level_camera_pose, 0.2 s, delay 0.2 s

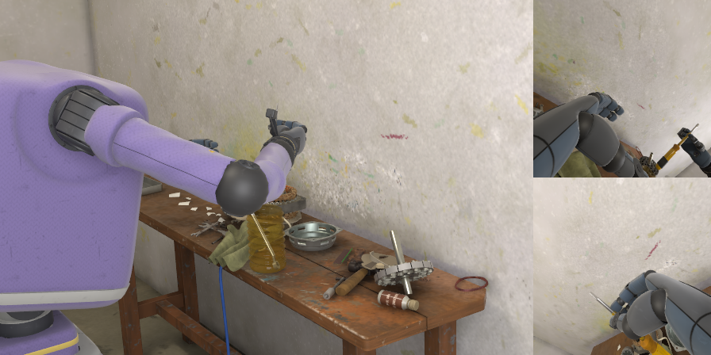R 2 422 1919, -47 -6 88, 87 13 47, 0, tips 17 29 106, 26 44 106, 7 44 106. L -204 521 2139, 59 -1 -81, -81 2 -59, 83, tips 17 11 104, 26 -92 107, 7 -92 107. Camera 1369, -1 27 96, 100 6 0
R500605730453494588587513547000t500500500i500500500m500500500 L449630785559499419419502441083t500500500i500500500m500500500

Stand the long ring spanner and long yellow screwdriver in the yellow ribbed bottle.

R491613734444510582582498557000t505536481i500478485m500488493
